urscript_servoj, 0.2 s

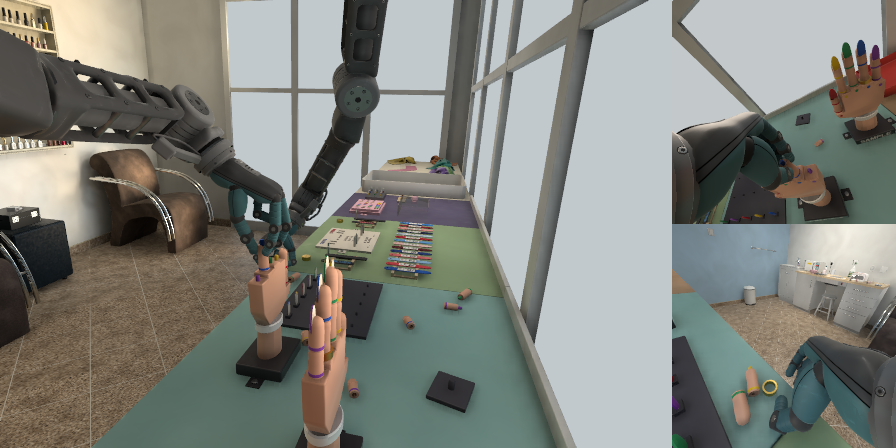R joints 22 24 -58 30 115 -57 -94, 320 -239 13, -41 19 -89, 42 91 0, 19, tips 17 23 107, 17 70 108, 6 44 74, -10 40 66. L joints -31 22 -50 120 29 -77 -82, 8 -13 218, -5 -3 -100, 64 77 -6, 6, tips 14 -36 124, 25 -56 125, 6 -59 125, -10 -43 56. Torso joints 676. Camera -503 283 425, 72 -63 -28, -66 -75 2
servoj([0.3807, 0.4231, -1.0103, 0.5167, 2.0111, -1.0021, -1.6425]) # right
rq_move(205) # right
set_thumb([0.017, 0.023, 0.107]) # right
set_index([0.017, 0.070, 0.108]) # right
set_middle([0.006, 0.044, 0.074]) # right
set_ring([-0.010, 0.040, 0.066]) # right
servoj([-0.5457, 0.3787, -0.8752, 2.0897, 0.5034, -1.3471, -1.4388]) # left
rq_move(238) # left
set_thumb([0.014, -0.036, 0.124]) # left
set_index([0.025, -0.056, 0.125]) # left
set_middle([0.006, -0.059, 0.125]) # left
set_ring([-0.010, -0.043, 0.056]) # left
set_torso([0.676])

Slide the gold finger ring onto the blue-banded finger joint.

servoj([0.3541, 0.4276, -1.0053, 0.5445, 2.0080, -0.9767, -1.6452]) # right
set_thumb([0.017, 0.024, 0.107]) # right
set_index([0.017, 0.071, 0.108]) # right
servoj([-0.5458, 0.3768, -0.8777, 2.0830, 0.5008, -1.3436, -1.4401]) # left
rq_move(255) # left
set_thumb([0.018, -0.058, 0.115]) # left
set_index([0.021, -0.044, 0.121]) # left
set_middle([0.005, -0.047, 0.120]) # left
